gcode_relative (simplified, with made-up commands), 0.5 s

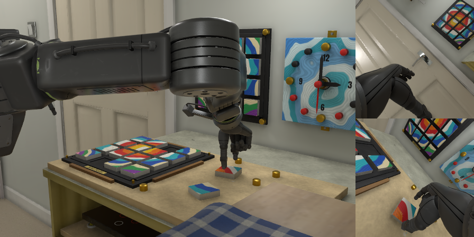R 537 -303 56, 0 0 -100, 98 21 0, 38, tips 13 5 105, 13 74 105, 5 37 62, -8 34 56, -18 33 50. L 500 379 130, 71 0 -71, -71 0 -71, 81, tips 13 10 103, 18 -89 104, 3 -90 105, -11 -90 102, -24 -88 86. Base. Camera -187 -801 344, 72 66 -21, 68 -74 -1

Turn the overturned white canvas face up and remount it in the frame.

T1 G91 G1 X-1.3 Y2.3 Z-10.6 A0.0 B0.0 C0.0 S38.7
